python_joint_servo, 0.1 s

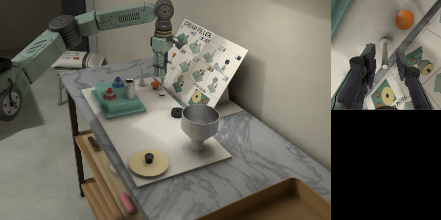R joints -34 106 83 69 77 102 30, 833 -18 124, 1 0 -100, 92 39 0, 32. Torso joints 585. Camera 79 -909 664, 56 64 -53, 77 -64 5
arm.servo_j([-0.598, 1.851, 1.449, 1.200, 1.350, 1.776, 0.527])
arm.gripper.move(0.032)
torso.move(0.585)

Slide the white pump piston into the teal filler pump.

arm.servo_j([-0.603, 1.841, 1.454, 1.213, 1.356, 1.765, 0.522])
